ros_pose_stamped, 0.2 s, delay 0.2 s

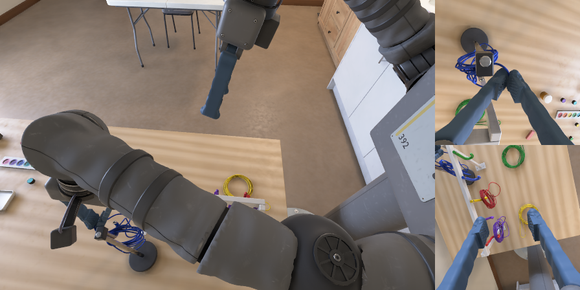R 542 0 458, 26 6 -96, -11 -99 -9, 60. L 784 194 248, 25 19 -95, 96 5 26, 0. Camera 506 287 707, 7 -58 -81, -99 -12 0
right_pose: {position: {x: 0.5424, y: -0.0002, z: 0.4580}, orientation: {x: -0.989, y: 0.063, z: -0.131, w: 0.038}}
right_gripper: {position: 0.0598}
left_pose: {position: {x: 0.7844, y: 0.1944, z: 0.2483}, orientation: {x: 0.672, y: 0.724, z: 0.155, w: 0.027}}
left_gripper: {position: 0.0000}

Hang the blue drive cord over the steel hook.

right_pose: {position: {x: 0.5426, y: -0.0003, z: 0.4579}, orientation: {x: -0.989, y: 0.063, z: -0.131, w: 0.038}}
left_pose: {position: {x: 0.7888, y: 0.1961, z: 0.2314}, orientation: {x: 0.674, y: 0.722, z: 0.150, w: 0.038}}
